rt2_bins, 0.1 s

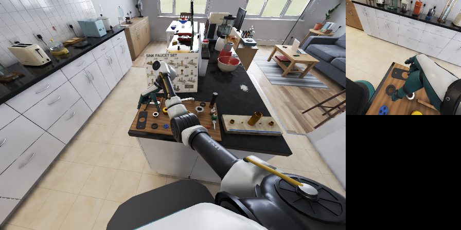R 564 -35 140, -42 18 -89, 39 92 0, 72, tips 15 -12 123, 16 106 124, 6 44 74, -10 40 66, -21 39 60. Base. Head -17 48. Camera 73 -28 610, 63 -20 -75, -30 -95 0

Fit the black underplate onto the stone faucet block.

0 128 128 128 128 128 128 65 128 128 128 128 128 128 128 128 128 128 128 128 128 128 128 139 124 134 128 128
